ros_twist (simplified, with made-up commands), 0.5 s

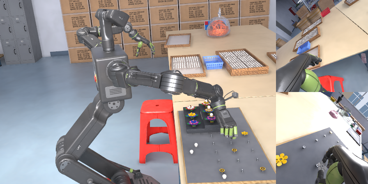R 479 -469 38, 0 0 -100, 9 -100 0, 12, tips 17 27 106, 18 65 108, 6 43 68, -10 41 61, -22 40 55. L 314 455 254, 0 0 -100, -100 0 0, 96, tips 15 12 123, 21 -106 124, 4 -106 125, -13 -107 122, -28 -104 102. Base. Camera -153 -1725 815, 17 92 -35, 97 -21 -9

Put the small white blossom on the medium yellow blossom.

right_twist: {linear: {x: -0.058, y: 0.182, z: 0.101}, angular: {x: 0.00, y: 0.00, z: -0.10}}
right_gripper: {position: 0.010}
right_thumb: {thumb_x: 0.000, thumb_y: 0.000, thumb_z: 0.000}
right_index: {index_x: 0.000, index_y: 0.000, index_z: 0.000}
right_middle: {middle_x: 0.000, middle_y: 0.000, middle_z: 0.000}
right_ring: {ring_x: 0.000, ring_y: 0.000, ring_z: 0.000}
right_little: {little_x: 0.000, little_y: 0.000, little_z: 0.000}
left_twist: {linear: {x: 0.000, y: 0.001, z: 0.000}, angular: {x: 0.00, y: 0.00, z: 0.00}}
left_gripper: {position: 0.096}
left_thumb: {thumb_x: 0.000, thumb_y: 0.000, thumb_z: 0.000}
left_index: {index_x: 0.000, index_y: 0.000, index_z: 0.000}
left_middle: {middle_x: 0.000, middle_y: 0.000, middle_z: 0.000}
left_ring: {ring_x: 0.000, ring_y: 0.000, ring_z: 0.000}
left_little: {little_x: 0.000, little_y: 0.000, little_z: 0.000}
cmd_vel: {linear: {x: 0.000, y: 0.000}, angular: {z: 0.000}}
